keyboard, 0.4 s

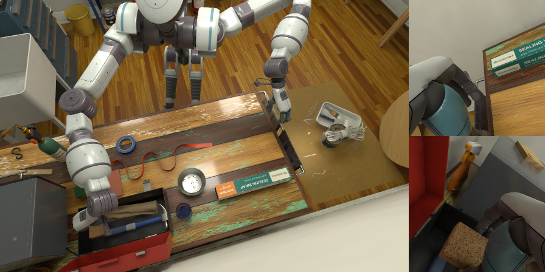R -465 1021 83, 0 100 0, -97 0 -25, 57, tips 22 19 153, 30 95 154, 6 96 154. L 367 970 602, 0 100 0, -53 0 85, 56, tips 21 -20 153, 30 -96 155, 6 -96 154. Base. Camera 1192, 0 90 44, 100 0 0

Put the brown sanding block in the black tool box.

R> d5 f63 w1 x15 middle 1 -1 -1
